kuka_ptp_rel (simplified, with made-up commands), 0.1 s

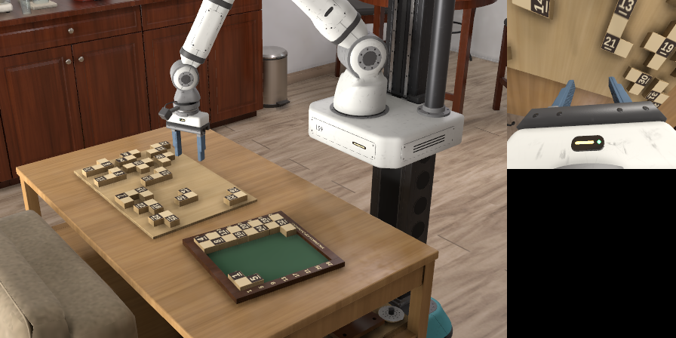R joints 26 39 114 1 27 -50, 496 -208 64, 0 1 -100, 41 -91 -1, 64. Torso joints 562. Base. Camera 1389 1277 835, -54 -72 -43, -80 60 -2

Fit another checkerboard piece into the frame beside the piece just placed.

PTP_REL {A1 2.65, A2 1.38, A3 -3.01, A4 -0.10, A5 1.68, A6 1.30}
